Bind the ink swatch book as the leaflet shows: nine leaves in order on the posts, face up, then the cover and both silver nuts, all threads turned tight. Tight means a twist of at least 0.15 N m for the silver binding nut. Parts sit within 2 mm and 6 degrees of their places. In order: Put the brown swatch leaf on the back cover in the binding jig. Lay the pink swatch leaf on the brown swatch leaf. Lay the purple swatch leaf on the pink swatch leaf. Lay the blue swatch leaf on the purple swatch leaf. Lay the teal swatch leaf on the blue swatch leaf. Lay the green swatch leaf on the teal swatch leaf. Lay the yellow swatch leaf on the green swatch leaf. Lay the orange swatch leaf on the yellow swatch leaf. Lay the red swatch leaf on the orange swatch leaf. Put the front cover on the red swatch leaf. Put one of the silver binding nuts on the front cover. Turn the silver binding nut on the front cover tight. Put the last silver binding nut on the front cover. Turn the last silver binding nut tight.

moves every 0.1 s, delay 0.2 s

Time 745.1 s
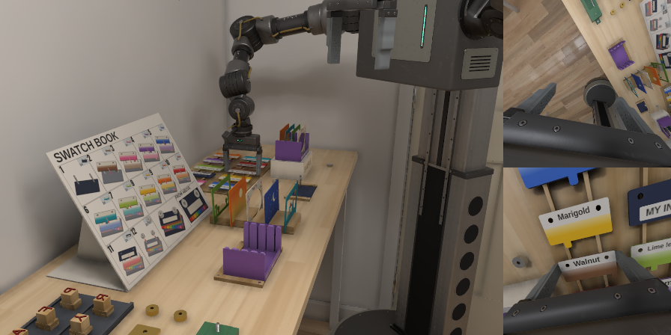C518 R492623616500600500406500534101e497513662 L541519436500600500457500590110e603441440

R500500500500500500497
hold
hold
R500500500500500500497
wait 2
R500490496500501500500
R500480492500503500500
R500478489500509500500e496486496
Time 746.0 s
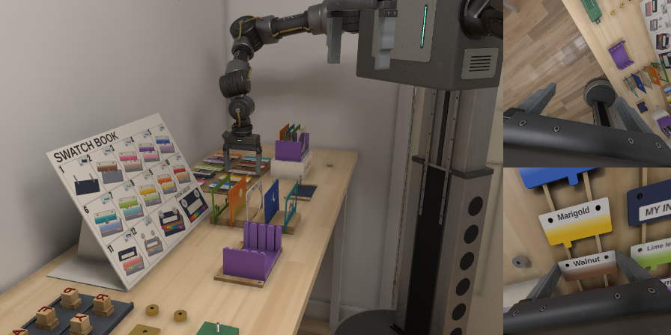C518 R492623616500600500406500534100e497513662 L541519436500600500456500590110e603441440

R502482488500515500500
R503485486500518500500
R505487485500519500500
R506488485500519500500
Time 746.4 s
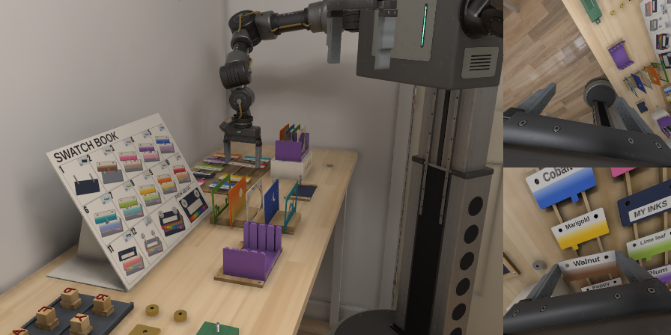C518 R493615611500600500412500548100e495508661 L541519436500600500457500590110e603441440

R508488485500519500500
R511488484500520500500
R513489485500520500500
R514490485500519500500
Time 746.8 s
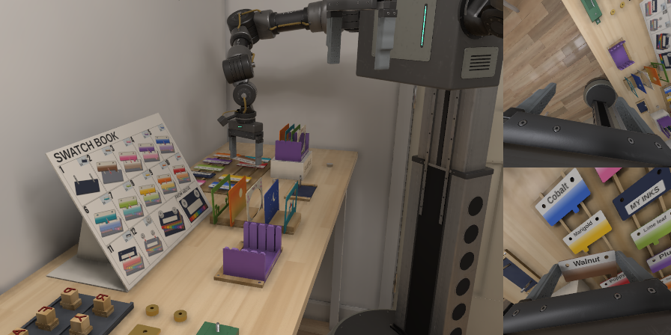C518 R495610606500600500426500567100e494507657 L541520436500600500457500590110e603441440

R515491485500519500500
R517491485500519500500
R519491485500519500500e494496482
R520492486500519500500
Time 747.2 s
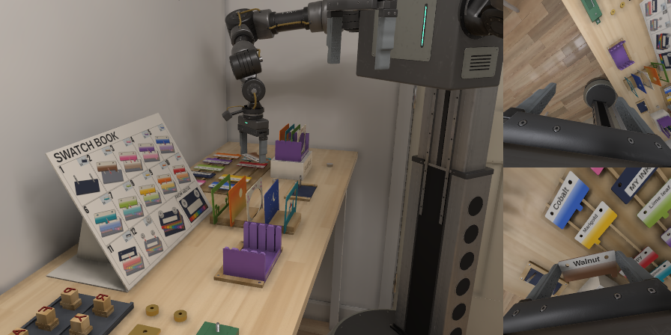C518 R502605599500600500450500587100e492507653 L541519436500600500457500590110e603441440

R522493485500519499500
R524494485500519499500
R525495485501519500500
R526496484500519500500
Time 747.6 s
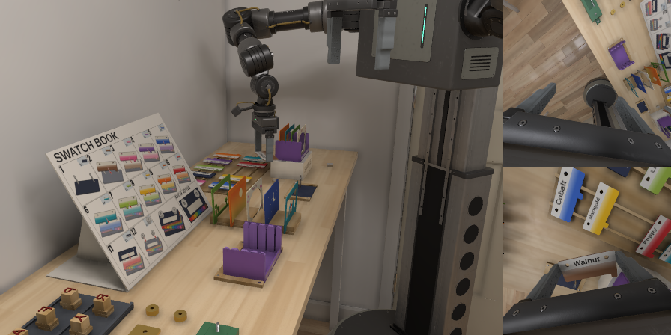C518 R510602593500600500475500597100e490506645 L541519436500600500456500590110e603441440

R528497483500520500500
R530498483500520499500e497501463
R531501482500519500500e498496452
R530505480500518500500e500499450
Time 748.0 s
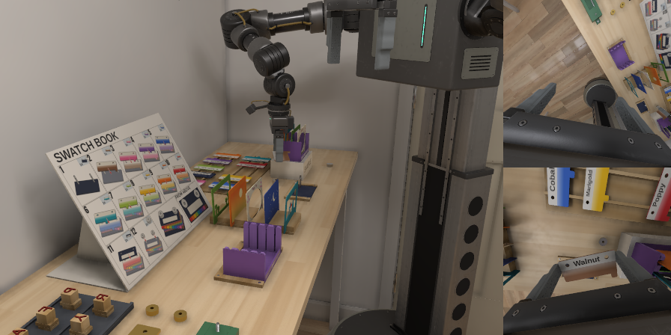C518 R522601587500600500502500600100e489508634 L541519436500600500457500590110e603441440

R529509480500516500500e503510455
R522512485500512499500
R513512490500507499500
R506508496500504500500
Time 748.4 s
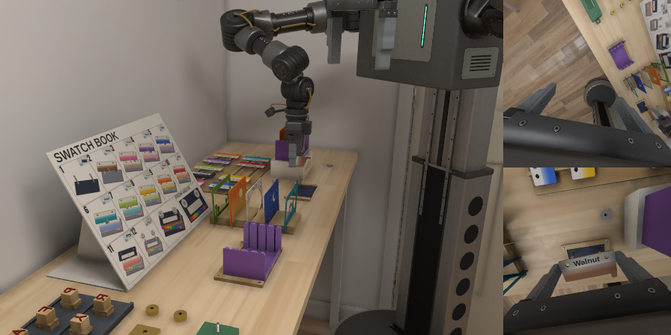C518 R534603580500600500526500597100e489509615 L541520436500600500457500590110e603441440

R502503499500501500500
hold
hold
hold
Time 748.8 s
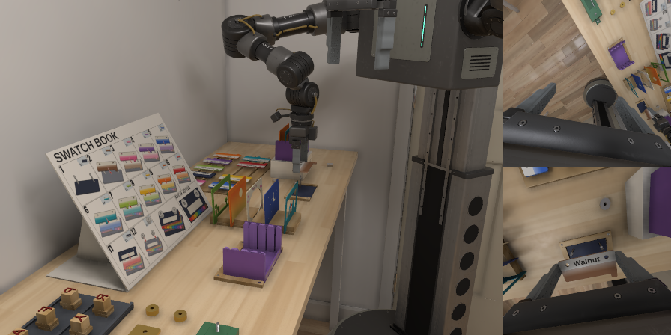C518 R536606578500600500530500595100e491513610 L541519436500600500457500590110e603441440

R500506500
R499512501
R499516501500501500500
R499515500
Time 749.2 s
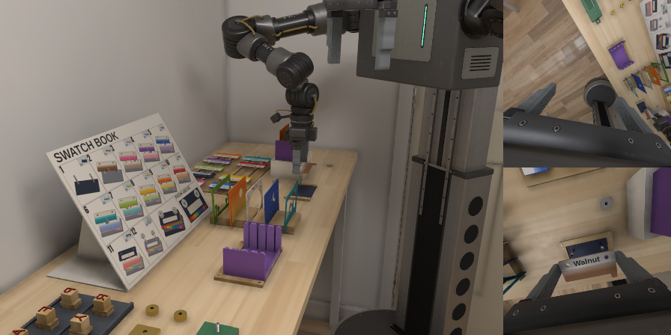C518 R536608578500600500530500595100e491513610 L541520436500600500457500590110e603441440

R500514500
R500511500
R501509500
R501508500
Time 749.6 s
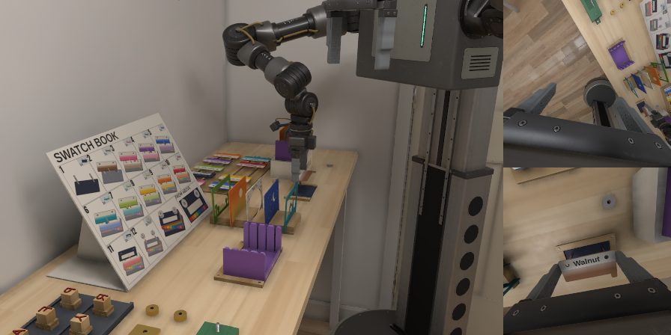C518 R536613578500600500531500595100e492519612 L541519436500600500457500590110e603441440

R500508500
R500509501
R500511501
R500513500
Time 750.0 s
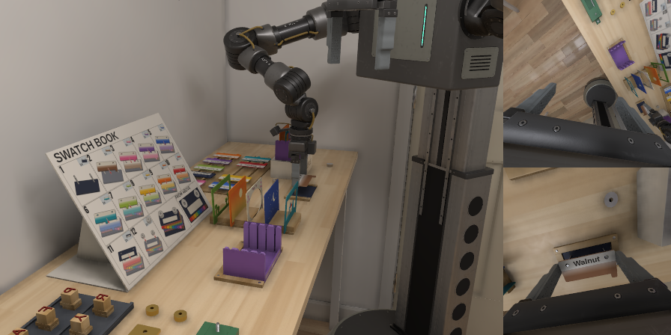C518 R536617578500600500531500595100e492522612 L541519436500600500457500590110e603441440

R500514500
R500513500
R500509500
R500505500500500500510
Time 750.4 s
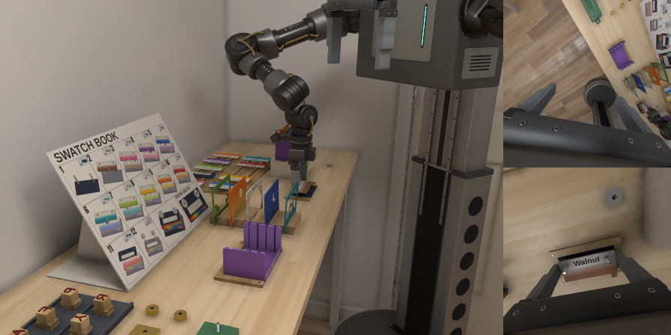C518 R536623578500600500531500595100e494526614 L541519436500600500457500590110e603441440

hold
hold
hold
hold
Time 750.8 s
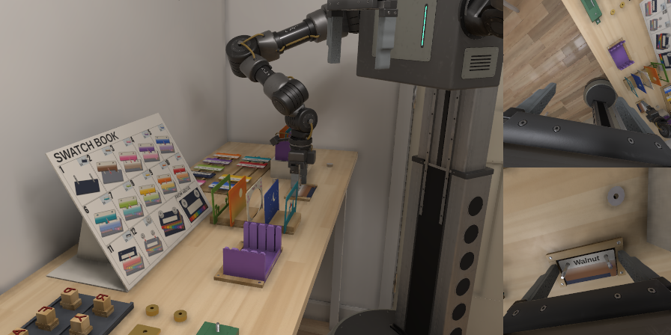C518 R536624578500600500531500595110e494528614 L541519436500600500457500590110e603441440

hold
R497489500500497500500
R494478500500493500500e493478497
R489469500500488500500
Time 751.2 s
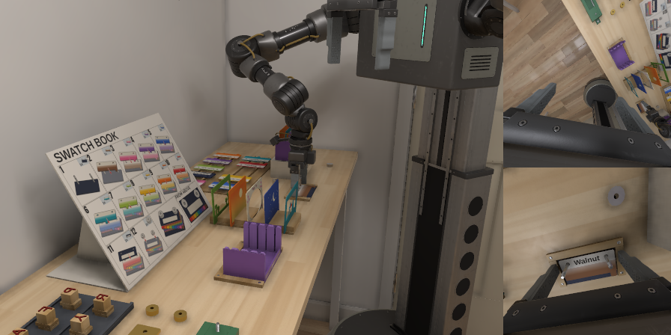C518 R536624578500600500531500595110e494528614 L541519436500600500457500590110e603441440

R485467502501484500500
R480471503500482500500
R475477504500481500500
R471483504500481500500
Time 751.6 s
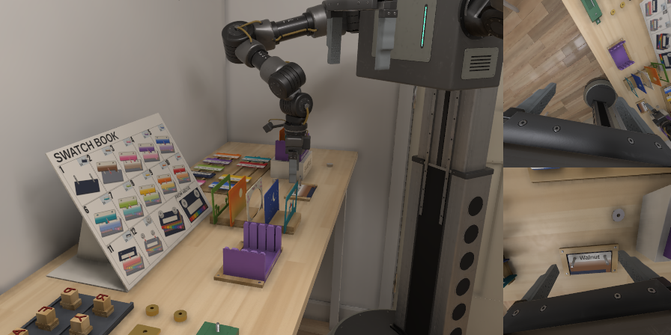C518 R531612578500600500513500599110e491517615 L541520436500600500456500590110e603441440

R468487504500481500500
R466491504500481500500
R464494505500481500500
R464497505500481500500
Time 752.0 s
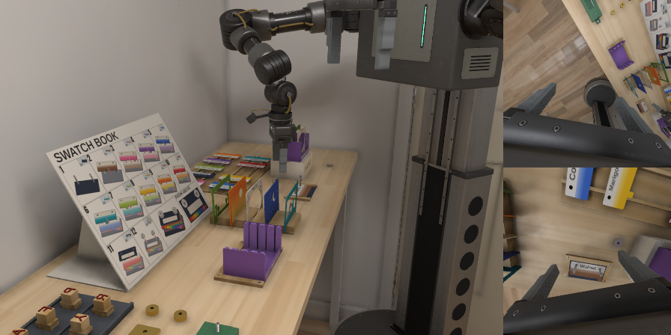C518 R521606579500600500489500599110e489508623 L541519436500600500457500590110e603441440

R463499506500481500500e500489514
R462501506500481500500
R460502506500480500500
R460503506500480500500
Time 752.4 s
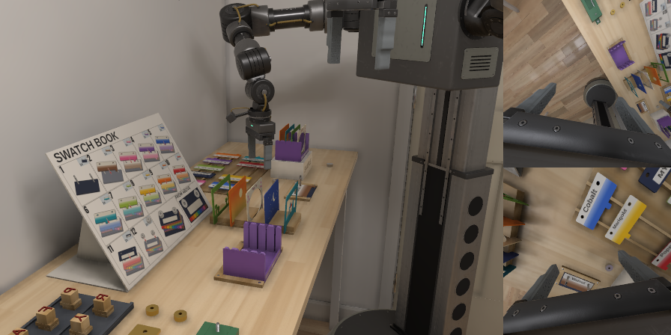C518 R504604581500600500460500592110e488503630 L541519436500600500457500590110e603441440

R460504507500481500500
R460505507500481501500
R459505507500481501500
R458505507499481500500
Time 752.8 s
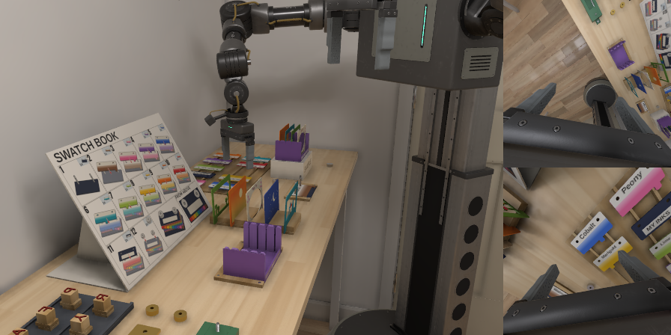C518 R489605583501600500439500579110e488501633 L541519436500600500457500590110e603441440

R457505508499482500500
R455506510500481501500
R455507511500481501500
R458512509500482500500
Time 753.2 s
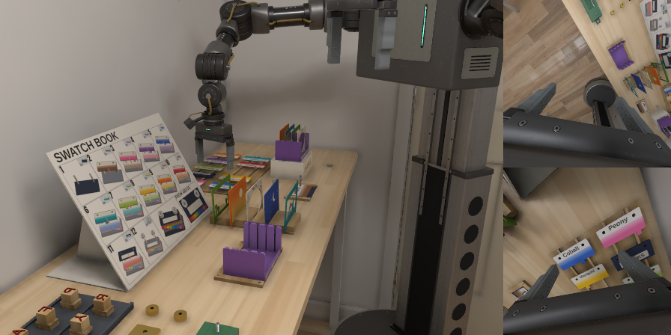C518 R470608586501600500419501558110e488501632 L541519436500600500457500590110e603441440

R463517508500484500500e501522482
R474519505500489501500e502525486
R485517503500494501500e503520490
R494510500500497501500
